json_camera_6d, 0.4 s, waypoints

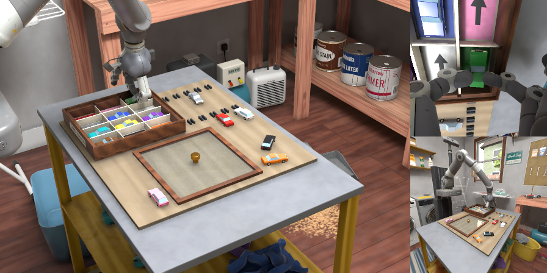R -219 -130 1861, -4 77 64, -52 -56 65, 12, tips 0 -20 158, 30 105 171, 0 16 160, -30 105 171. Base. Camera 914, -4 -85 -52
{"arm": {"position": [-0.219, -0.130, 1.861], "rotation": [-0.856, 0.301, -0.421, -0.516, -0.564, 0.645], "gripper": 0.012, "thumb": [0.000, -0.020, 0.158], "index": [0.030, 0.105, 0.171], "middle": [0.000, 0.016, 0.160], "ring": [-0.030, 0.105, 0.171]}, "base": [0.000, 0.000, 0.000]}

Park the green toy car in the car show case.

{"arm": {"position": [-0.218, -0.126, 1.864], "rotation": [-0.855, 0.304, -0.420, -0.517, -0.564, 0.644], "gripper": 0.000, "thumb": [0.000, -0.018, 0.157], "index": [0.030, 0.105, 0.171], "middle": [0.000, 0.012, 0.158], "ring": [-0.030, 0.105, 0.171]}, "base": [0.000, 0.000, 0.000]}
